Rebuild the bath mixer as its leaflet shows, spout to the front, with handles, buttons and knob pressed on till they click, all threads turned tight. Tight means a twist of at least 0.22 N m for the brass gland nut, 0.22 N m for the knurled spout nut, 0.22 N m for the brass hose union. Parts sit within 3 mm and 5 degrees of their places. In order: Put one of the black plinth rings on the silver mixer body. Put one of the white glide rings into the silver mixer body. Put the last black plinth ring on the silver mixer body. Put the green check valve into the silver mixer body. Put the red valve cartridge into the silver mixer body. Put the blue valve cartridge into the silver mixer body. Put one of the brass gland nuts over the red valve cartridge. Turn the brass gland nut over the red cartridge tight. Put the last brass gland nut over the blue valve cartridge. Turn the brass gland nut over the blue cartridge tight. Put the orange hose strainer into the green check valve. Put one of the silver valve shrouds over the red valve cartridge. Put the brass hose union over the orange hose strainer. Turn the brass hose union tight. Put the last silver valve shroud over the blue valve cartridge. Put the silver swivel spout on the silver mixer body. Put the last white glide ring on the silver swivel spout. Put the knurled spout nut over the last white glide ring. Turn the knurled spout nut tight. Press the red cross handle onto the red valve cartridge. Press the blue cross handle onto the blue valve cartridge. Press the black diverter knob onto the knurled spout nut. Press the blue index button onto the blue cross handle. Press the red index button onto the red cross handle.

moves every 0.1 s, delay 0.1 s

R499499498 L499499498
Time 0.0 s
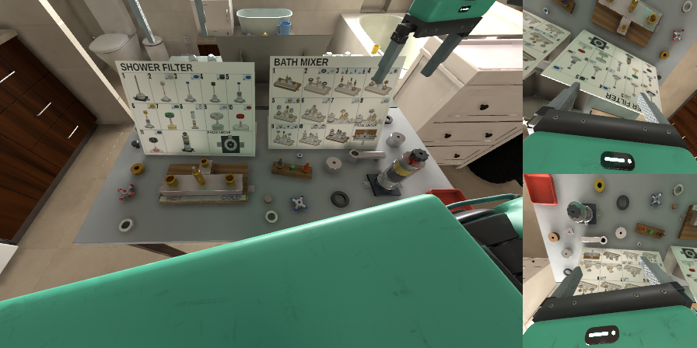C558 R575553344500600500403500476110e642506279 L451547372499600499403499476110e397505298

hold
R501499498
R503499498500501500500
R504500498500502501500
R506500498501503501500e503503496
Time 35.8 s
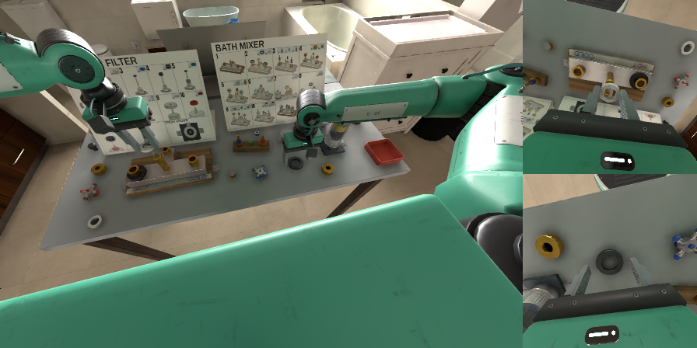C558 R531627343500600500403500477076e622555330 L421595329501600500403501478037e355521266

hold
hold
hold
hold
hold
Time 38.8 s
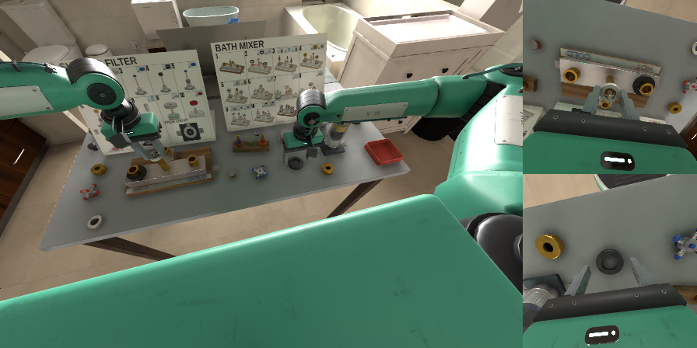C558 R531627343500600500403500477076e621555330 L422605330500600499403499478037e355525269

L500504499
L500503499e502499503
hold
hold
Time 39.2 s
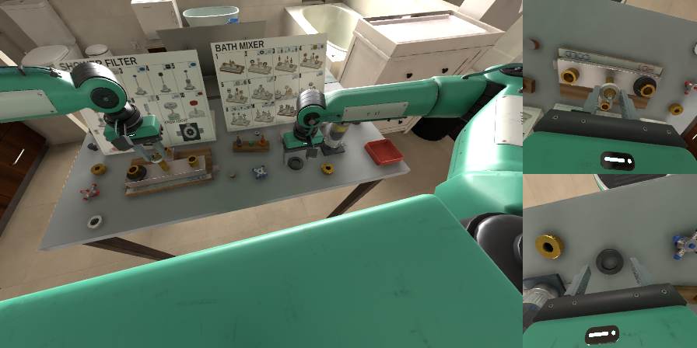C558 R531627343500600500403500477076e621555330 L422606330499600499403499478037e355526270

hold
hold
L500508499
L500517499
L500524499
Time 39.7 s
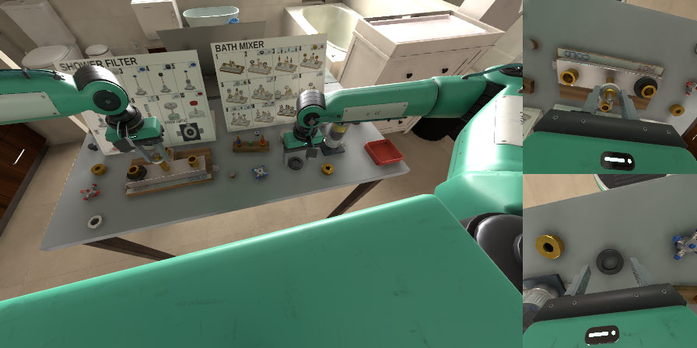C558 R531627343500600500403500477076e621555330 L422610330500600499403499478037e355527271

L500525499
L500522499
L500517499e502506506
L500509499
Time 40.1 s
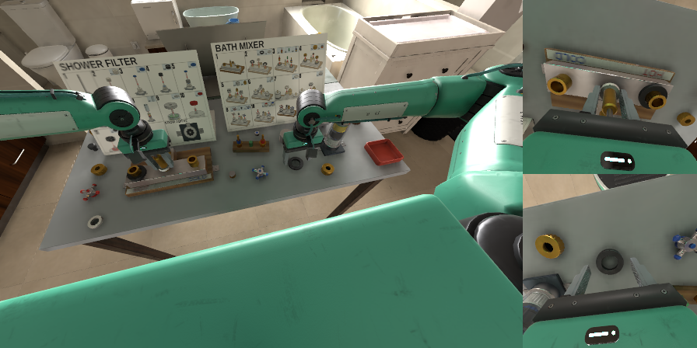C558 R531627343500600500403500477076e621555330 L422620329500600499403499478037e355531273

L500502499
hold
hold
R500505499
R501510499
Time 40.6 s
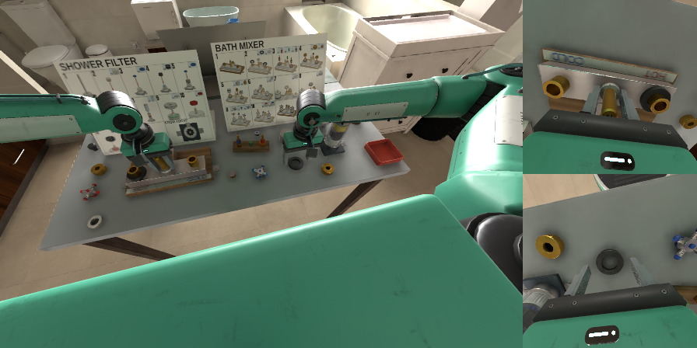C558 R531627343500600500403500477076e621555330 L422620329500600499403499478037e356531273

R501511499
R501509499
R500505499
hold
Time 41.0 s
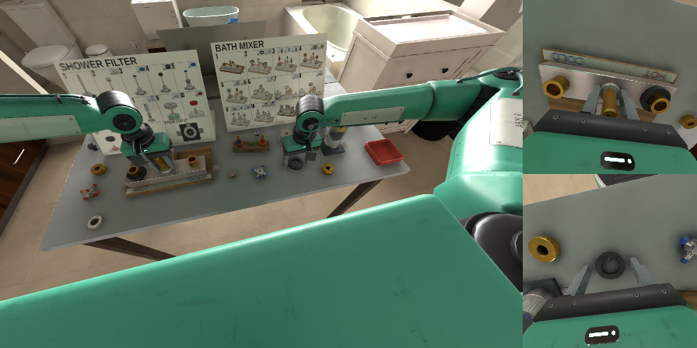C558 R531632343500600500403500477076e621557330 L422620329500600499403499478037e356531273

hold
R500499499500500500460
R500499499500500500460
R500499499500500500460
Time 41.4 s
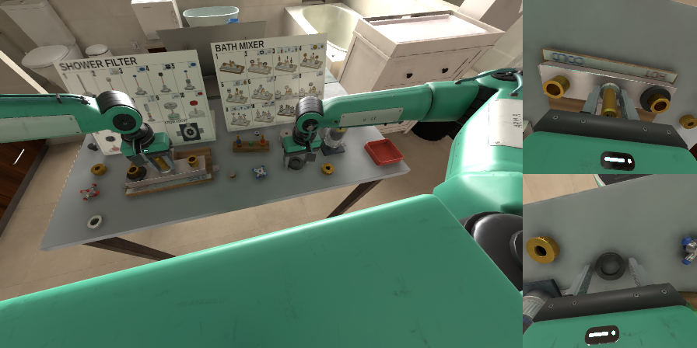C558 R531632343500600500403500477054e621557330 L422620329500600499403499478037e356531273

R500499499500500500460
R500499499500500500490
R500499499500500500490
R500499499500500500490
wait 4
L500499499500500500511
hold
hold
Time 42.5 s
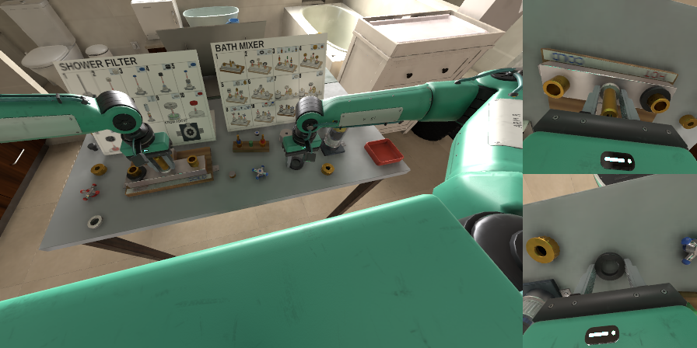C558 R531632343500600500403500477053e621557330 L422620329500600499403499478048e356531273

hold
R499493499 L501493499
R497483499 L501482499
R486476498 L500467499501500500500
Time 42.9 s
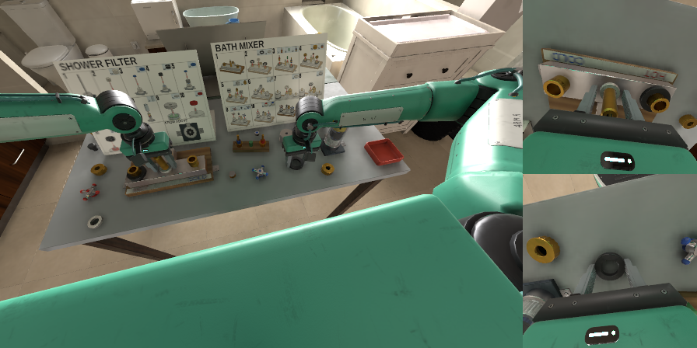C558 R531631343500600500403500477053e621557330 L422619329500600499403499478048e356531273

R468474495e471487520 L500454498e499481488
R455476494501500499500e458486527 L498447499e500478487
R451478494e452489527 L495446499500499499500e500480486
R450480494e453490524 L485453500
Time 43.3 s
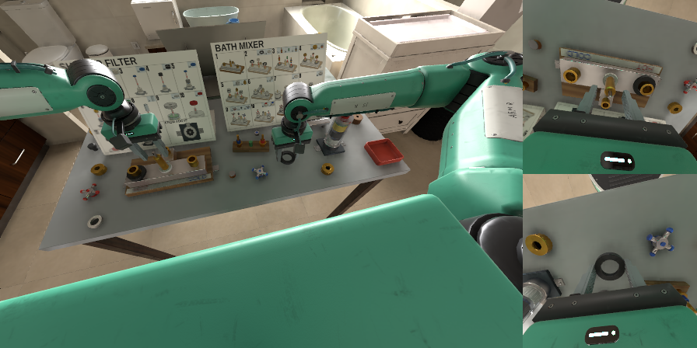C558 R516620342501600500403501477053e605550340 L421599330500600500403500477048e355521266

R450481494 L470467502
R449481494 L458488504
R449481494 L453511504e487513482
R449483494 L455528504
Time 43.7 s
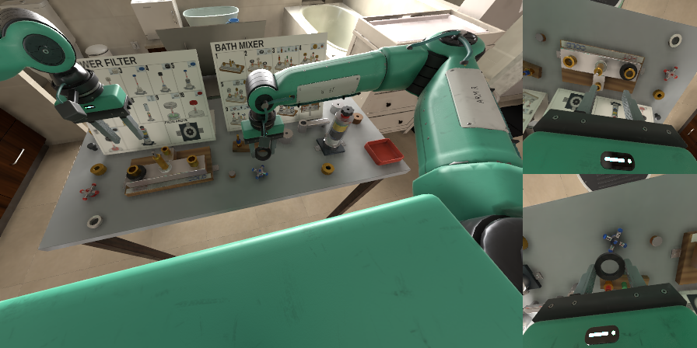C558 R495612339501600500403501477053e584546348 L408588331501600500403501477048e350523257

R450486494 L459534504
R449489494 L463537504
R449491494e448495503 L465537503
R448494493e445496500 L471532502501499501500
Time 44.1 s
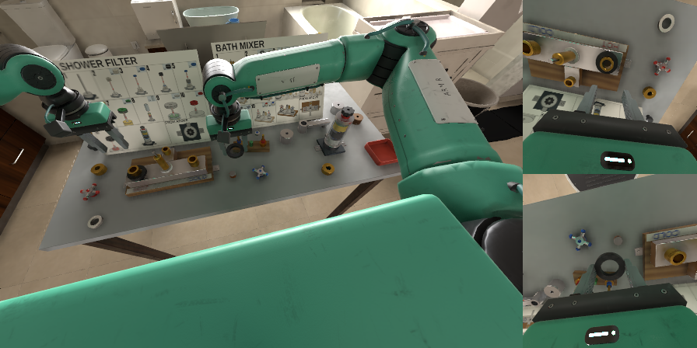C558 R473606337501600500403501477053e562544351 L391604333501600500403501477048e346532252

R448497493 L480522501
R449500494 L490512501
R453504495 L497504500
R465509496
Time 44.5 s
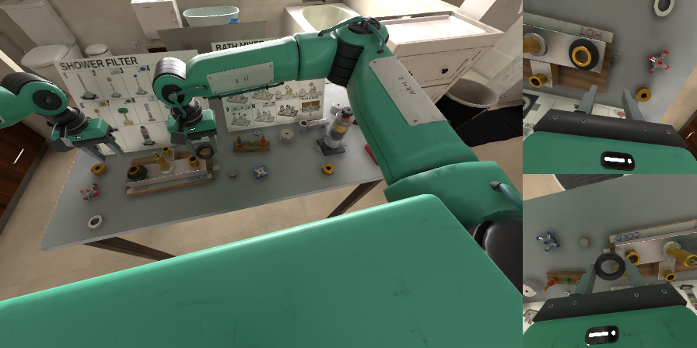C558 R451606335501600500403501477053e540544349 L383613334501600500403501476048e345535251

R483514498
R496513499
hold
hold
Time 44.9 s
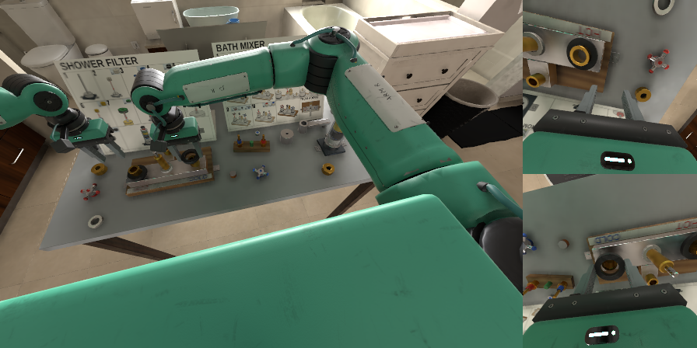C558 R444611334501600500403501477053e536547348 L383613334500600500403500476048e345535251

hold
hold
hold
hold
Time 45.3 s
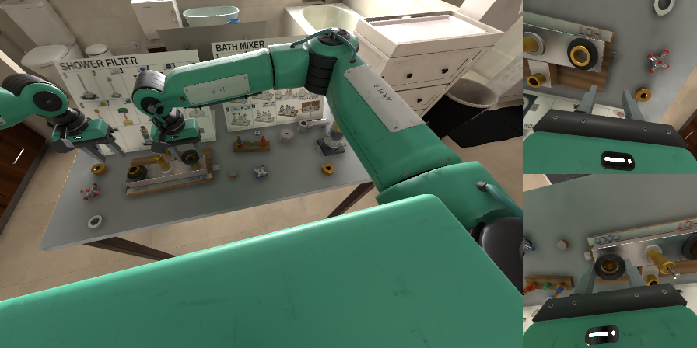C558 R444611334501600500403501477053e535547348 L383613334500600500403500476048e345535251

R503499500 L502498500
hold
hold
L502499499
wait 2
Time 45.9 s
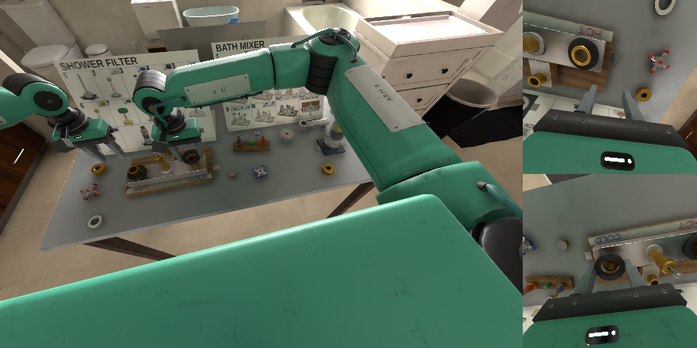C558 R444611334501600500403501477053e536547348 L383613334500600500403500476048e345535251

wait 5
R501501500500500501500
R501503500
R501505500500500501500
R501505500
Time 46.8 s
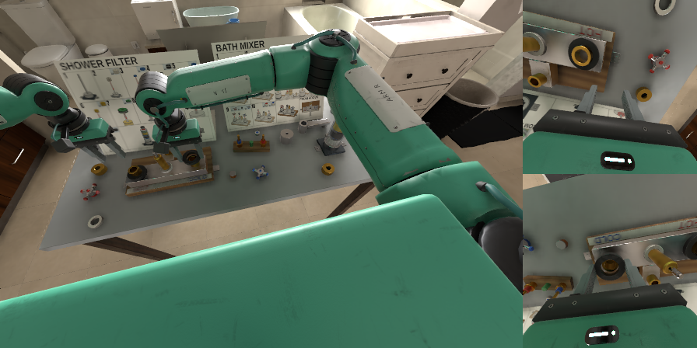C558 R444612334500600500403500477053e536548348 L383613334500600500403500476048e345535251

R501505499
R501504499
R501504499
R501504499
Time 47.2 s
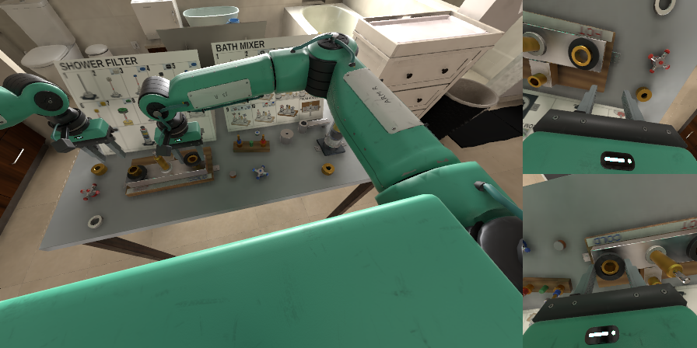C558 R444615334499600500403499477053e536550348 L383613334500600500403500476048e345535251

R501505499
R501504499
R501504500
R502504500
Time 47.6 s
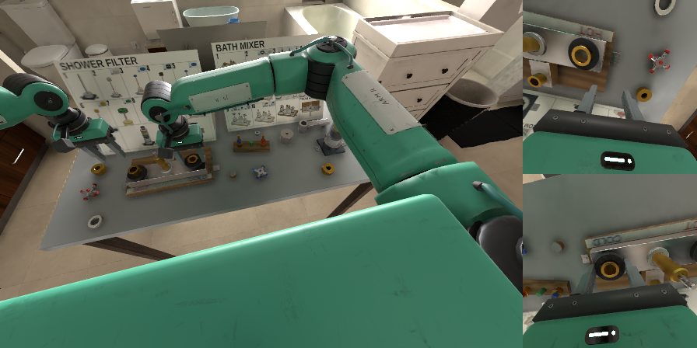C558 R444617334499600500403499477053e536551348 L383613334500600500403500476048e345535251

R502505499
R501505499
R501504499
R501504499
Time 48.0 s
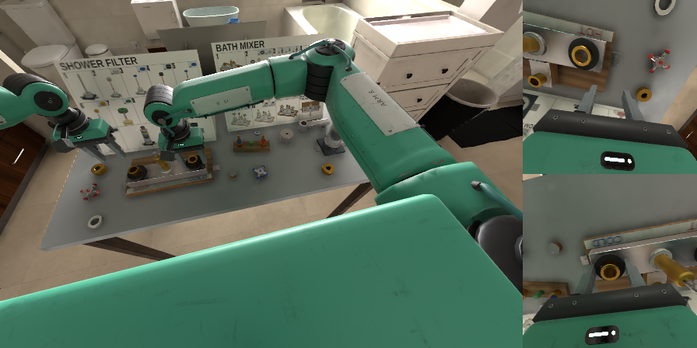C558 R444619334499600500403499477053e536552348 L383613334500600500403500476048e345535251

R501499499
hold
hold
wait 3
R502499499500500500512
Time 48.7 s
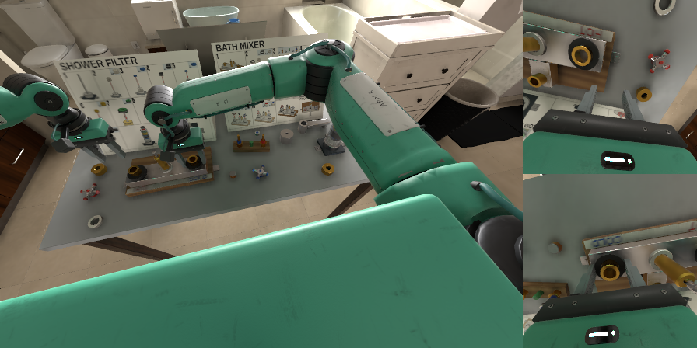C558 R444619334499600500403499477053e536552348 L383613334500600500403500476048e345535251

hold
hold
hold
R501498500
R502488499
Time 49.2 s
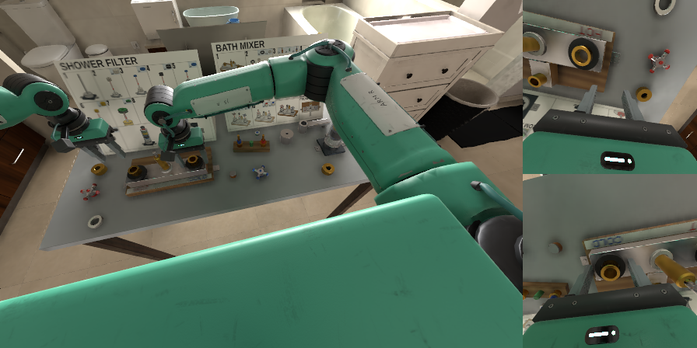C558 R444619334500600500403499477065e536552348 L383613334500600500403500476048e345535251

R504475498 L502499499500500500487
R514464496 L511497501500499500500
R526457492 L522495505500497500500
R536456490 L536492509500496501500
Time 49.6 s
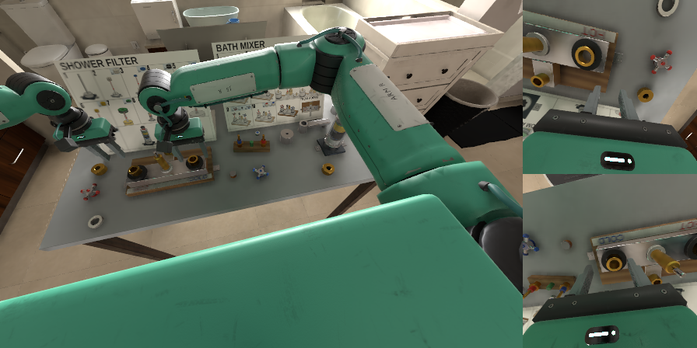C558 R450606333499600500403499477065e542545349 L388612335501600500403501474035e346535254

R539458489 L547491511500494501500e516488533
R539458489 L552491512500494500500e520486537
R539458488 L552492513500494500500e522488537
R539458488 L551494513500493500500e524491538
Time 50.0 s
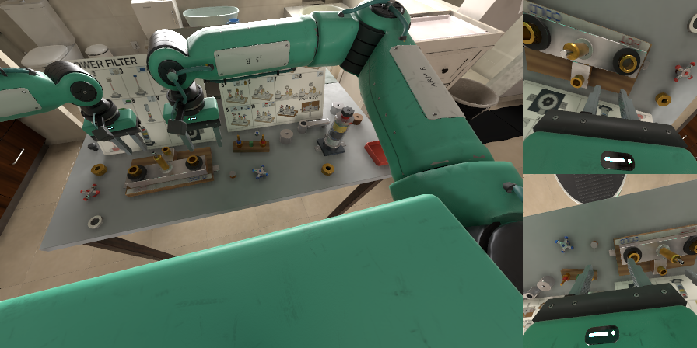C558 R463590329499600500403499477065e553537349 L405609340500600500406500467035e351531264

R539459488 L551495512500493499500e526492537
R539459488 L552496513500494499500e528493537
R540458488 L553498513500494500500e531495538
R539459488 L553499513500493500500e533495536
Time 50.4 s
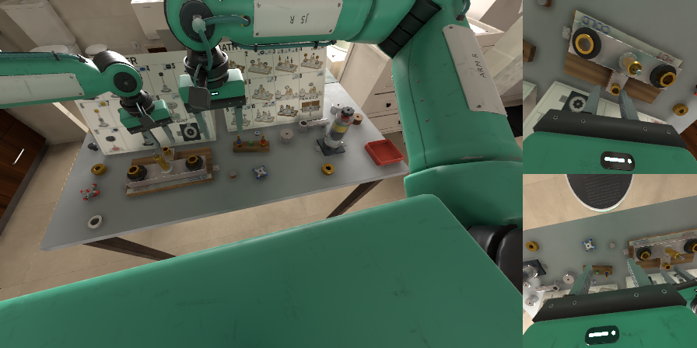C558 R480573324499600501403499477065e568528347 L426608346500600500409500458035e362526280

R537461489499500499500 L552499513500493499500
R529469491 L552499512501494499500
R519479494 L551499512501494500500
R509489496 L551499513500494500500e541498530
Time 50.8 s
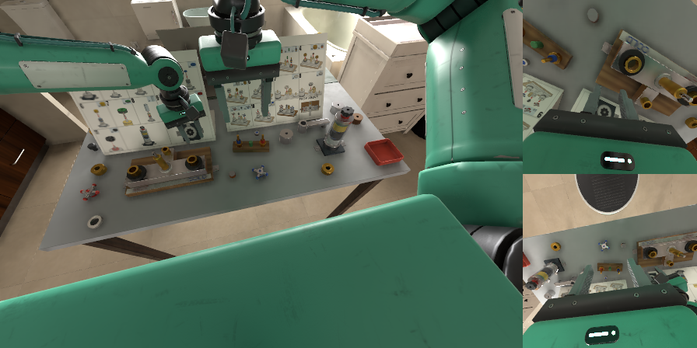C558 R493559321500600500403500477065e580522343 L448608351500600500414500449035e376525294

L551499513500493499500e543499528
L551500513501493499500e542501525
L551500512501494500500e544504524
L551501512500493500500e546507523
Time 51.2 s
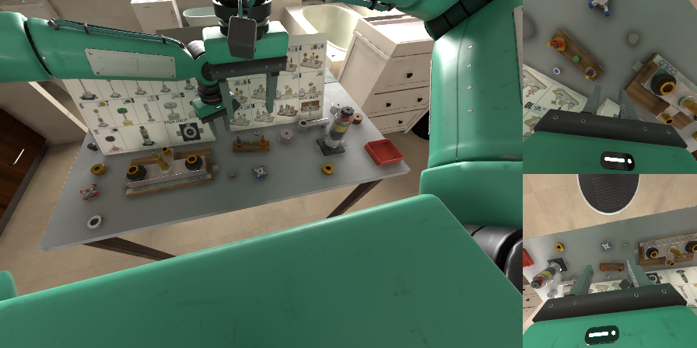C558 R494557320500600500403500477065e582521342 L472608358499600500420500440035e399524308

L550504512500492499500e545508520
L538516509501493499500
L524529506501495500500
L510529502500497500500
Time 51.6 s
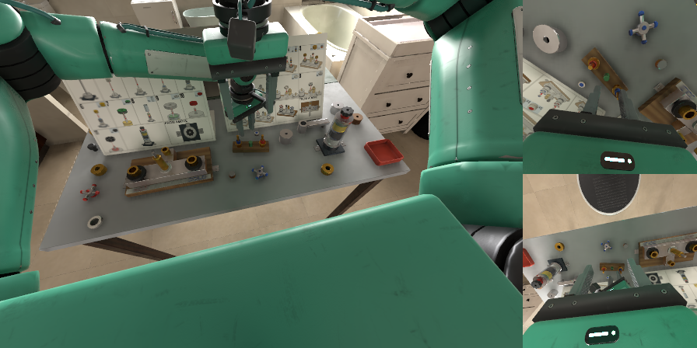C558 R494558320500600500403500477065e582521342 L488613362500600500426500433035e411527314

L502521500
L499510499
L499504499
R500499498
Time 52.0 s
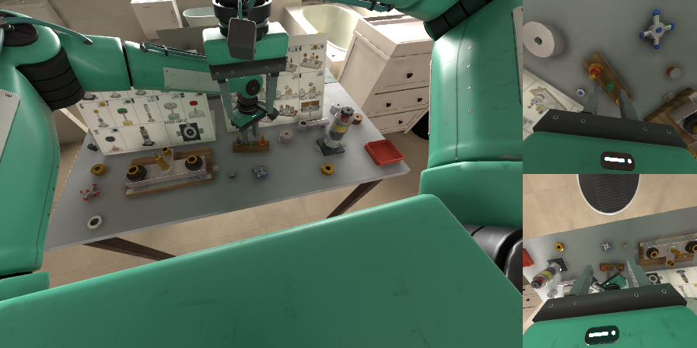C558 R494558320500600500403500477065e582521342 L490621362500600500427499431035e415533316

hold
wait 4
R498500498 L498499498
R497500498 L497499498
hold
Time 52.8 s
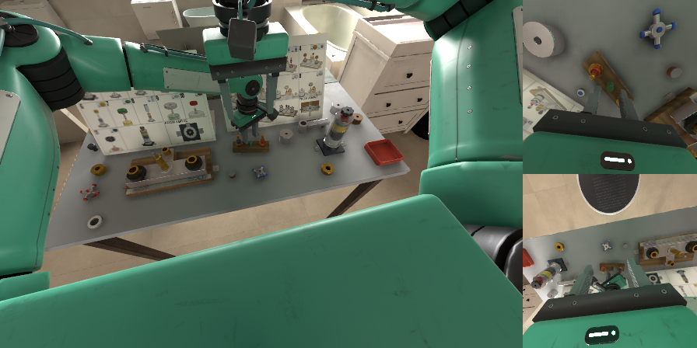C558 R494558320500600500403500477065e582521342 L489621362500600500427500432035e415533316

hold
hold
L500506498
L500513498
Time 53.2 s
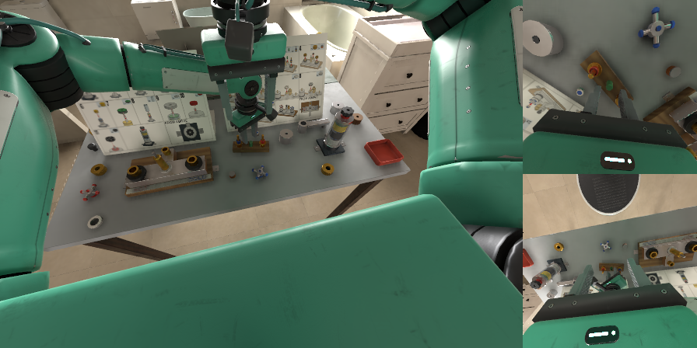C558 R494558320500600500403500477065e581521342 L489621362500600500427500432035e414533316

L500516499e503508502
L500512499
L500506499501500500500
hold
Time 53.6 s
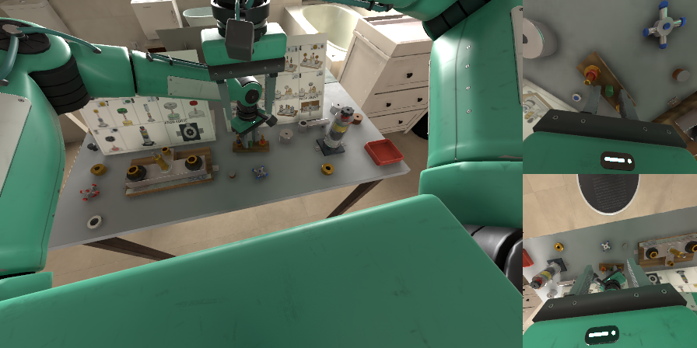C558 R494558320500600500403500477065e581521342 L489627362500600500427500431035e415536317

hold
L499499499500500500465
hold
hold
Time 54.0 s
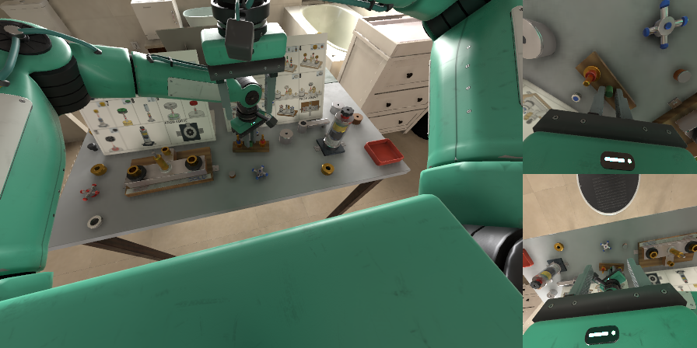C558 R494558320500600500403500477065e581521342 L489627362500600500427500431014e415536317

hold
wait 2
L500487499
L500474499
L500458498500502499500
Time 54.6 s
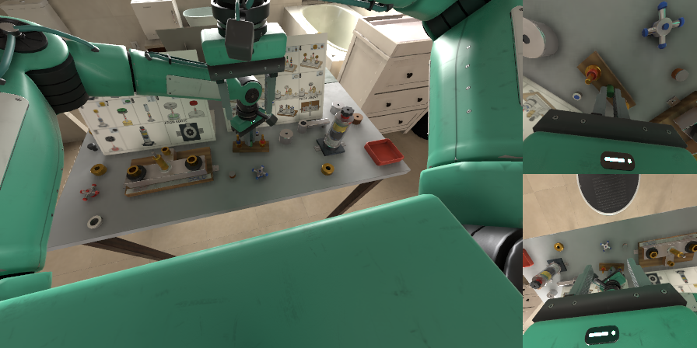C558 R494558320500600500403500477065e581521342 L489624362500600500427500431013e415535317

L498449497500505499500e493476492
L490447496500508500500e488474489
L481453494500509500500e481478487
L466468491500510500500e469487485
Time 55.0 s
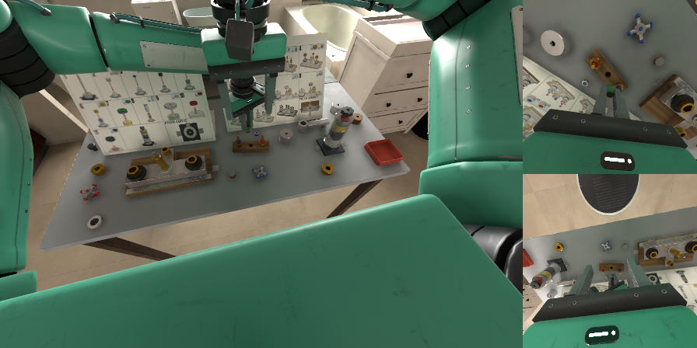C558 R494558320500600500403500477065e581521342 L485602361501600501421501439013e409523312

L453484488500511500500e460493482
L446495487500510500500
L446499487500509501500
L446502486499509501500
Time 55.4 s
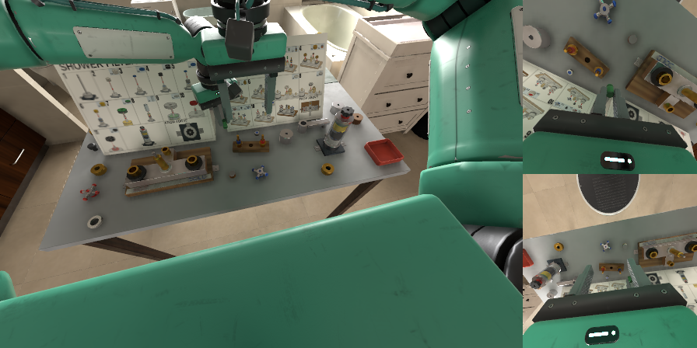C558 R494558320500600500403500477065e582521342 L467598357501600501413501450013e395520305

L446503486499509501500e459506475
L446505487500509500500e461506473
L448505487500509500500e464507472
L447505487500509501500e465510471
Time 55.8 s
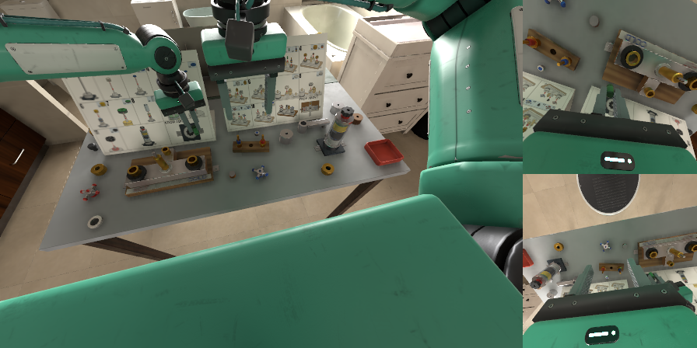C558 R494558320500600500403500477065e582521342 L444600352501600501407501462013e377523294

L447506487500508501500e467510470
L450509488500508500500e471511471
L456511489500508500500
R501499499 L472514492
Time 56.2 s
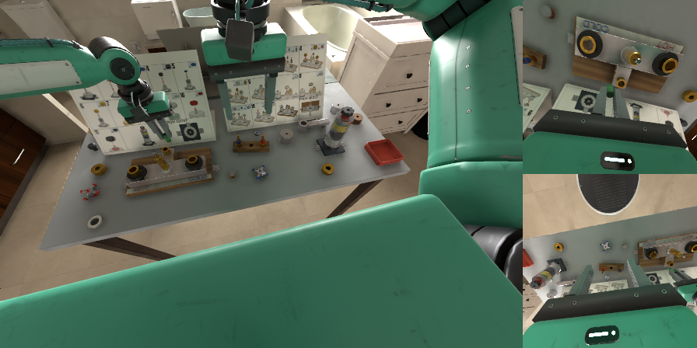C558 R494557320500600500403500477065e582521342 L421604346501600500403501476013e360528278

L489515497
L500510500500500501500
L502503500
hold
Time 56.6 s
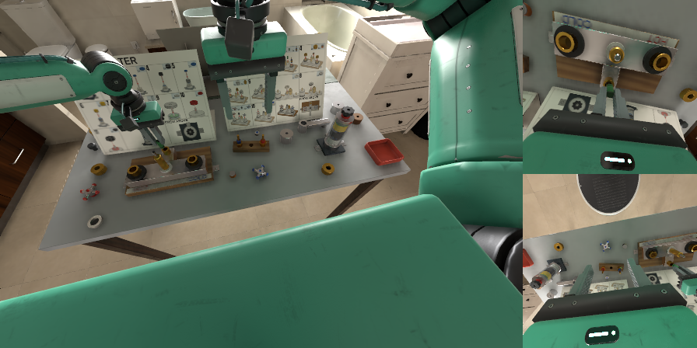C558 R494557320500600500403500477065e582521342 L418608346500600500403501477013e358530276

hold
hold
hold
L502499500
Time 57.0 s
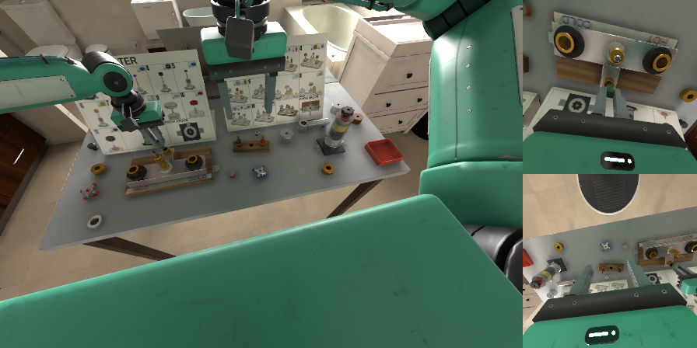C558 R494557320500600500403500477065e582521342 L418608346500600500403501477013e358530277

hold
L502499500
hold
hold
hold
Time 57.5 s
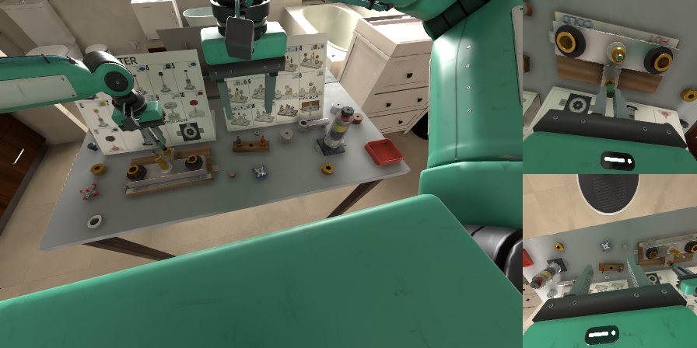C558 R494557320500600500403500477065e582521342 L418608346500600500403501477013e359530277

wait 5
L500500499
L500502500
L501503500499500501500
L501504500
L501504500
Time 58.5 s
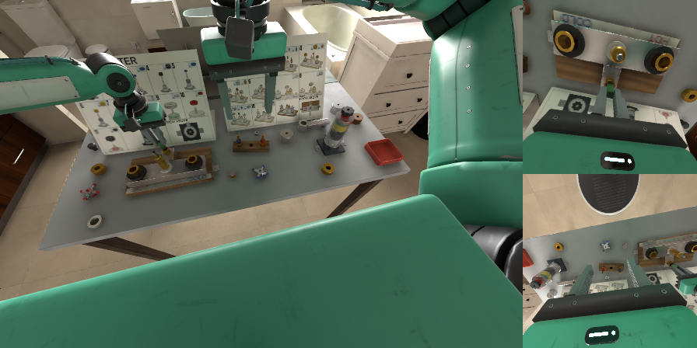C558 R494557320500600500403500477065e582521342 L418609346500600499403500477013e359531278

L501505499
L501504499
L500504499
L500504499
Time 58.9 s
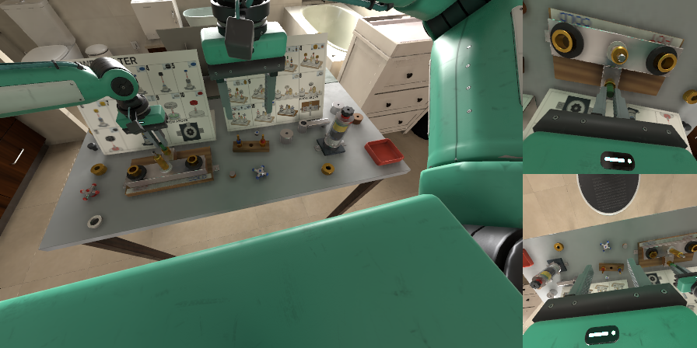C558 R494557320500600500403500477065e582521342 L418612346500600499403500477013e359532278

L501504499
L501504499
L501505499
L501505499
